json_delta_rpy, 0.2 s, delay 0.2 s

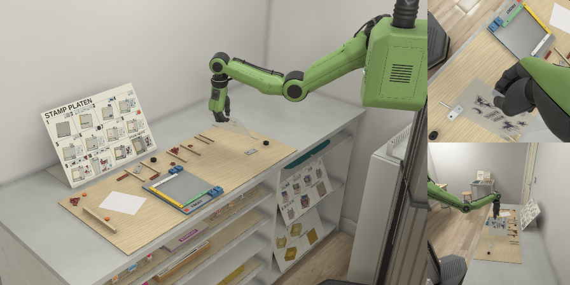R 583 -234 226, -26 -58 -77, 33 70 -63, 0, tips 17 52 120, 24 65 124, 8 66 124, -10 43 56. Base. Camera 320 1479 1067, 16 -86 -49, -98 -19 2

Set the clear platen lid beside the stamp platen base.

{"arm": {"position": {"x": -1.6, "y": 8.6, "z": -2.4}, "rotation": {"roll": 0.1, "pitch": -0.3, "yaw": -10.7}, "middle": {"middle_x": 0.3, "middle_y": -1.1, "middle_z": -1.3}}}
